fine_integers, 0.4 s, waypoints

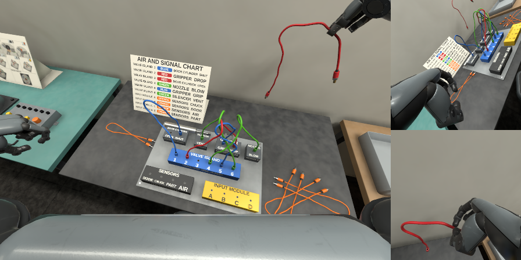R 613 -404 486, 26 23 -94, 67 -74 1, 0, tips 18 36 108, 24 52 110, 6 45 63, -14 43 56. L 331 473 306, 0 1 -100, -76 65 1, 10, tips 18 -28 107, 26 -65 109, 6 -44 75, -13 -40 67. Base. Head 0 57. Camera 120 0 714, 54 0 -84, 0 -100 0
61320,-40439,48644,-27818,-10660,-5003,0,1766,3564,10796,2434,5184,10966,560,4517,6330,-1355,4265,5621,33067,47265,30624,-13160,28507,109,994,1753,-2790,10737,2556,-6453,10878,560,-4415,7532,-1309,-4018,6711,0,0,0,-6,9994

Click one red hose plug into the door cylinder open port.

61299,-40465,48633,-27970,-10580,-4944,0,1863,4272,10415,2336,4512,10570,560,4519,6322,-1325,4116,5760,33054,47272,30624,-13160,28507,106,1003,1671,-2782,10732,2531,-6461,10873,560,-4416,7543,-1319,-4017,6721,-126,0,-42,-5,9988
